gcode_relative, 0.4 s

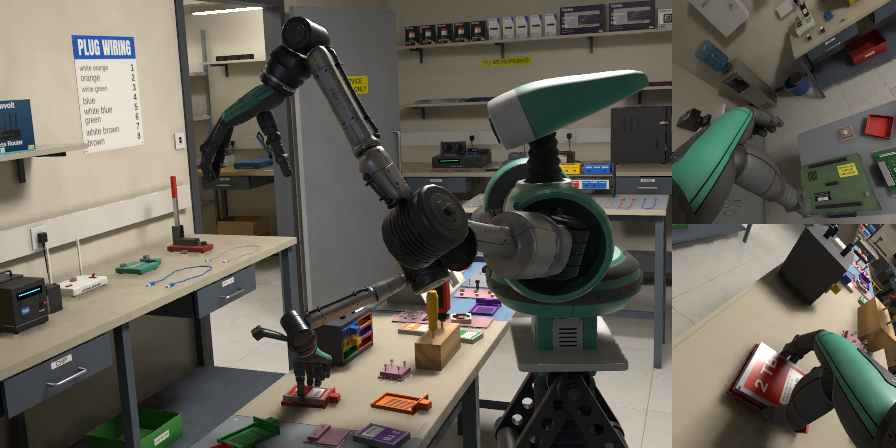R 532 -267 23, 4 -2 -100, -17 -99 1, 64, tips 15 7 125, 24 86 126, 6 86 125, -10 43 56, -22 41 51. L 482 331 624, 0 0 -100, -100 1 0, 96, tips 15 12 123, 21 -106 124, 4 -106 125, -13 -107 122, -28 -104 102. Base. Camera 164 1579 763, 15 -97 -18, -99 -14 -6

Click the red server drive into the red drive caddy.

T1 G91 G1 X0.1 Y-0.2 Z6.7 A0.1 B0.2 C0.0 S69.3
T1 M100 (thumb) 0.0 -23.3 2.0
T1 M100 (index) 0.6 13.6 0.5
T1 M100 (middle) 0.2 13.0 1.0
